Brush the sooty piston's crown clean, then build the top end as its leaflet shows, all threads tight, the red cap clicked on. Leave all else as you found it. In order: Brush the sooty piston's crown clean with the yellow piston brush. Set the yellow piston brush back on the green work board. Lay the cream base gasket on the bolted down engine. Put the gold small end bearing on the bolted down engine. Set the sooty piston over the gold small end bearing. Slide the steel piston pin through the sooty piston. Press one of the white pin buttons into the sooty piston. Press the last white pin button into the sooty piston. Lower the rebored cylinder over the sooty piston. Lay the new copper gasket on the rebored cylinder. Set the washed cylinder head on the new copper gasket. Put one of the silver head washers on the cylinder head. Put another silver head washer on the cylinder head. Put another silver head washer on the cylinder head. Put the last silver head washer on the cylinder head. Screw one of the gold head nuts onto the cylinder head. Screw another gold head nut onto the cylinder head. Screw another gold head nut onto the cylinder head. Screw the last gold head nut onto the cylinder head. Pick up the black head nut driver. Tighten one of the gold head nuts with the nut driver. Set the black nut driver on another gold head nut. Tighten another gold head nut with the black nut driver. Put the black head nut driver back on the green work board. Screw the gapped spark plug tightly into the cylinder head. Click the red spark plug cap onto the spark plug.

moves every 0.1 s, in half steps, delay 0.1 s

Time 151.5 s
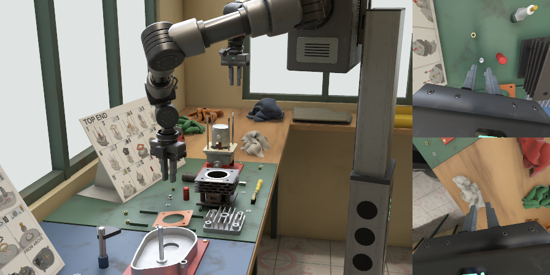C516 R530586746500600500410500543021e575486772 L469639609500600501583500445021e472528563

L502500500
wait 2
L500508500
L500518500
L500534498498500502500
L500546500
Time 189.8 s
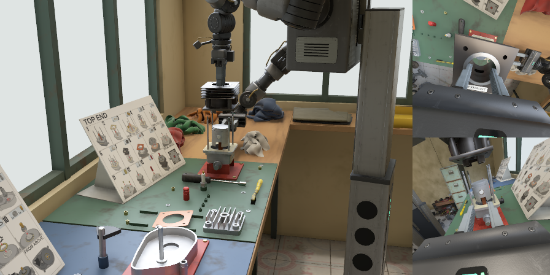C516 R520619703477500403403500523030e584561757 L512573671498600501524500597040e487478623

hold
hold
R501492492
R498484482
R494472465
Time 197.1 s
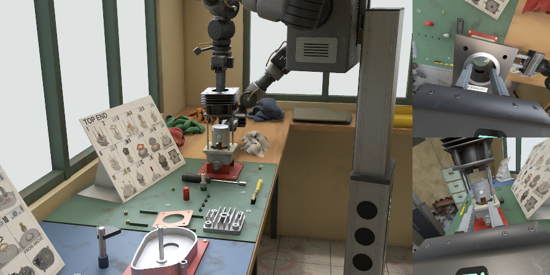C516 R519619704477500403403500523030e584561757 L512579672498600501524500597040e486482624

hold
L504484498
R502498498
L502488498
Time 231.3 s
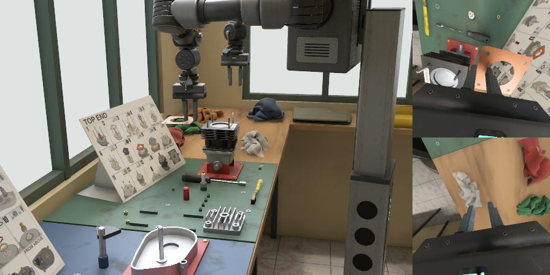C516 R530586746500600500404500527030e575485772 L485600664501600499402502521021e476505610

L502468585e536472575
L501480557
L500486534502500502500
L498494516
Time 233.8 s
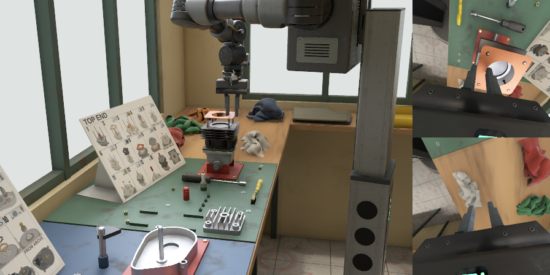C516 R530586746500600500404500527030e575485772 L522601669500600499402500521021e487507629

L500506500
L500506500
hold
hold
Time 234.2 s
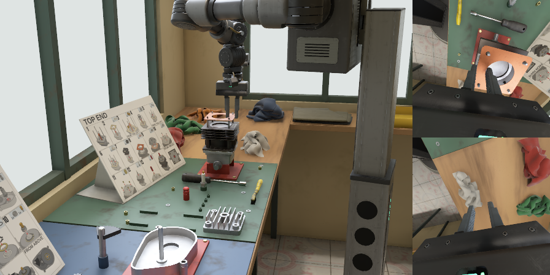C516 R530586746500600500404500527030e575485772 L522602669500600499402500521021e487507629

hold
L500504500
L498510500500502502500e504500504
L498520500e505504507
L500522500e505512507
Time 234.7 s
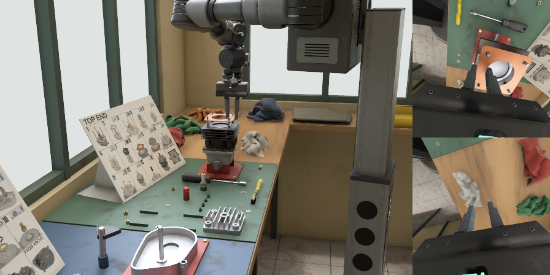C516 R530586746500600500404500527030e575485772 L522603669499600499402500521021e487508629

L500522500e500518498
L500516500e500516498
L500510498e500508498
Le500502500
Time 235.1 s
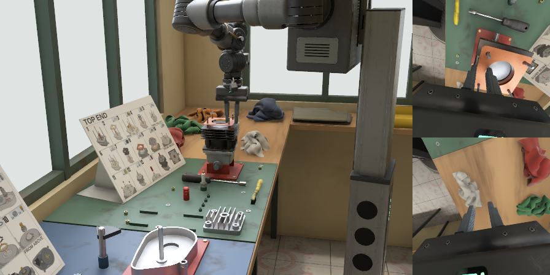C516 R530586746500600500404500527030e575484772 L522607670499600499402499522021e488510630

hold
hold
hold
hold
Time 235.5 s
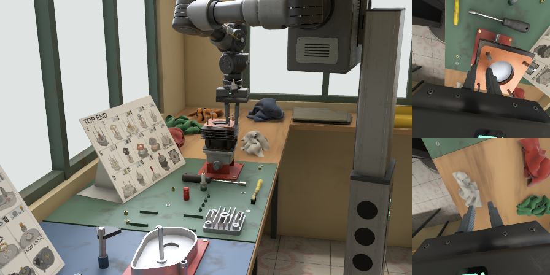C516 R530586746500600500404500527030e575485772 L522608669499600499402499522021e488511630

hold
L498500500
L500502500
L500504500
L500506500
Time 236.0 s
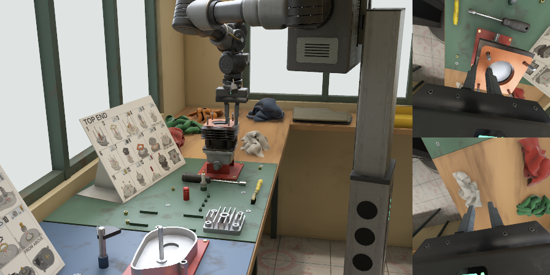C516 R530586746500600500404500527030e575485772 L522608669499600499402499522021e488511630

L500506500
L500506500
L500504500500500498500
L500500500500500500500
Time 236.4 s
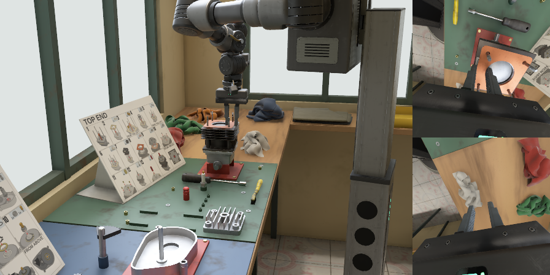C516 R530586746500600500404500527030e575485772 L522609669499600499402499522021e488512630

hold
hold
hold
hold
hold
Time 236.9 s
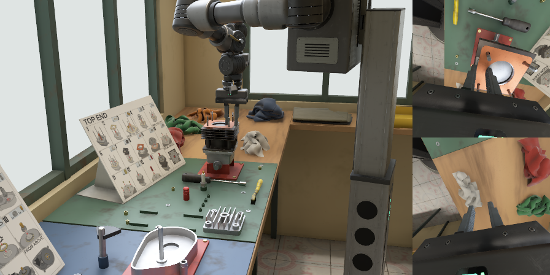C516 R530586746500600500404500527030e575485772 L522609669499600499402499522021e488512630

L500500500500500500507
hold
hold
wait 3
L502490500
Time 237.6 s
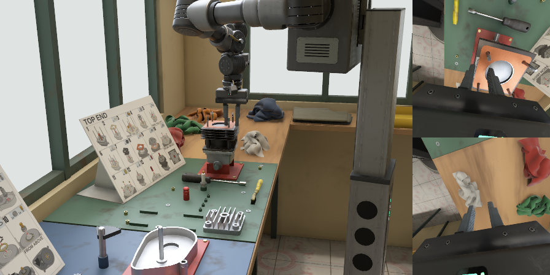C516 R530586746500600500404500527030e575485772 L522609669499600499402499522028e488512630

L502476500
L502454500
L499442494500498498540
L496456463500498498540
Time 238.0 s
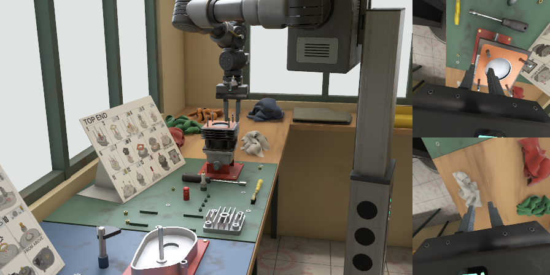C516 R530586746500600500404500527030e575485772 L522604670499600499402499522028e487509630

L492486429500500500540
L488518396500500500540
L487532384500500500540e455520424
L486540378500500498540
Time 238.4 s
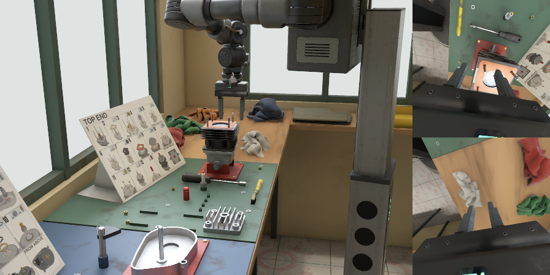C516 R530586746500600500404500527030e575485772 L521602656499600499402500521068e482506622

L488540378500502500534
L488542376
L488542378
L488540378
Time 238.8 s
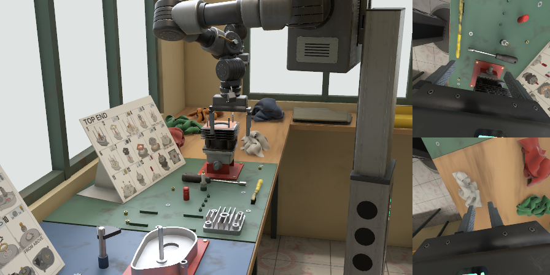C516 R530586746500600500404500527030e575485772 L518610631500600500402500522109e473515601

L486540378e479538387
L486540376e485538373
L488542378e492538362
L488542378e502540341
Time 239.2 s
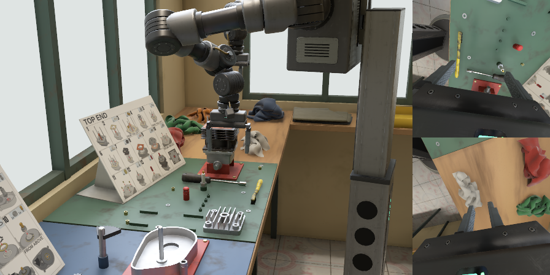C516 R530586746500600500404500527030e575485772 L516618607500600500402500522109e470522577

L488540380e521544321
L486540376500502500500e541538303
L488540376
L488540378
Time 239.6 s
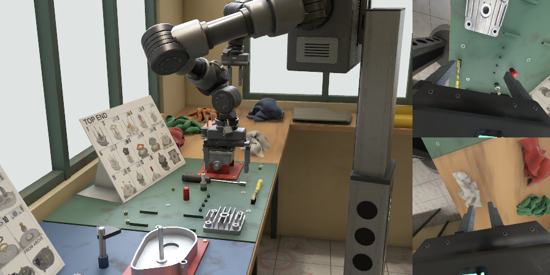C516 R529586746500600500404500527030e575485772 L514625588500600500403500523109e474528552

L489538384
L488532400
L492526416
L493520441
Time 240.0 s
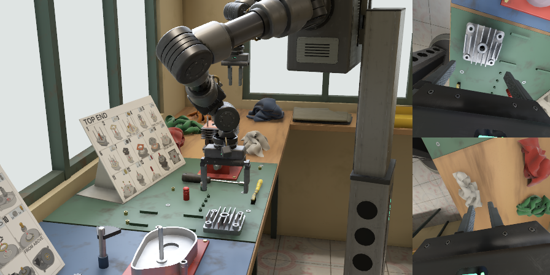C516 R530586746500600500404500527030e575485772 L512632567500600500403500523109e487528521

L496512461
L496506483
hold
L500500500
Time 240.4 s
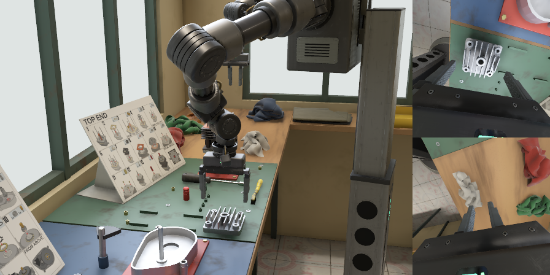C516 R530586746500600500404500527030e575485772 L511634560500600500403500523109e494526511

hold
hold
L502508500
L502518500
L502534502500500498500
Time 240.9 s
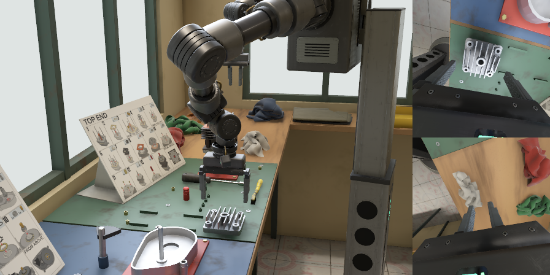C516 R530586746500600500404500527030e575485772 L511635560500600500403500523109e494527511

L502546502e494524517
L502550502e494526517
L502544500e496524516
L502536500
